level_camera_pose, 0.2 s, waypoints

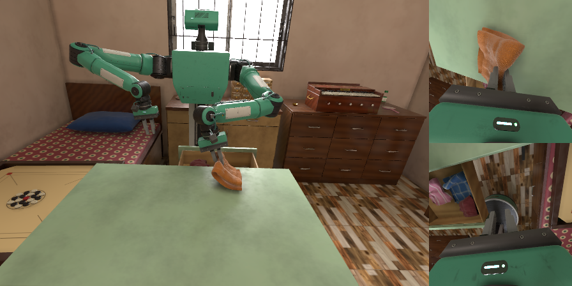R -301 426 1083, 15 99 -1, -99 15 -1, 22. L 39 456 840, 31 95 -1, -95 31 0, 11. Base. Camera 1320, 2 40 92, 100 -4 0
R425606521515599499401515499022 L510614460531595499405531500011 B500500500

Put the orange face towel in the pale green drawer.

R425607521515599499401515499022 L512607461527596499404527499006
